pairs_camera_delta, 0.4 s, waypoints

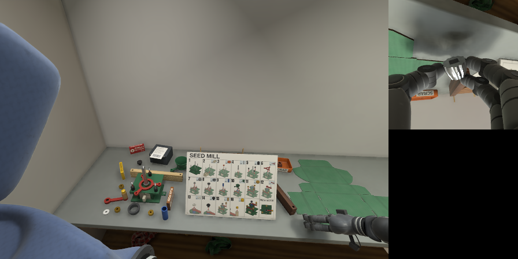R 517 393 799, -32 31 89, -94 0 -34, 27, tips 0 -24 177, 15 28 179, -15 23 178. Base. Camera 798, -1 -86 -51

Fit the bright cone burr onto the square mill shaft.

position x=+2 y=+7 z=+2 rotation rx=+13.0 ry=+6.9 rz=+9.8 grip=-16 thumb thumb_x=+0 thumb_y=+5 thumb_z=-2 index index_x=+0 index_y=-7 index_z=-2 middle middle_x=+0 middle_y=-2 middle_z=+0 | base forward=+0 left=+0 turn_left=+0.0
